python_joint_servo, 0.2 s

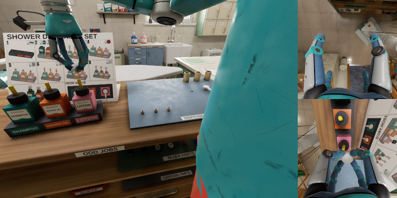R joints 65 51 -48 91 80 -103 136, 502 -264 186, 0 0 -100, 4 -100 0, 24, tips 0 -18 123, 18 0 122, 0 20 123, -20 0 123. L joints 80 67 -51 103 -78 108 -33, 436 285 323, 0 0 -100, 0 -100 0, 126, tips 0 73 123, 73 0 123, 0 -73 123, -73 0 123. Torso joints 544. Base. Head -58 31. Camera 124 -76 281, 45 -73 -52, -85 -53 0
right.servo_j([1.127, 0.885, -0.845, 1.589, 1.389, -1.794, 2.381])
right.gripper.move(0.024)
right.move_thumb(0.000, -0.018, 0.123)
right.move_index(0.018, 0.000, 0.122)
right.move_middle(0.000, 0.020, 0.123)
right.move_ring(-0.020, 0.000, 0.123)
left.servo_j([1.397, 1.166, -0.891, 1.806, -1.369, 1.881, -0.585])
left.gripper.move(0.126)
left.move_thumb(0.000, 0.073, 0.123)
left.move_index(0.073, 0.000, 0.123)
left.move_middle(0.000, -0.073, 0.123)
left.move_ring(-0.073, 0.000, 0.123)
torso.move(0.544)
base.move(0.000, 0.000, 0.000)
head.move(-1.013, 0.541)

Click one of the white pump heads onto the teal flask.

right.servo_j([1.233, 0.712, -0.887, 1.372, 1.340, -1.786, 2.339])
right.gripper.move(0.010)
right.move_thumb(0.000, -0.008, 0.118)
right.move_index(0.004, 0.000, 0.115)
right.move_middle(-0.001, 0.004, 0.115)
right.move_ring(-0.004, 0.000, 0.115)
left.servo_j([1.397, 1.166, -0.891, 1.805, -1.368, 1.881, -0.585])
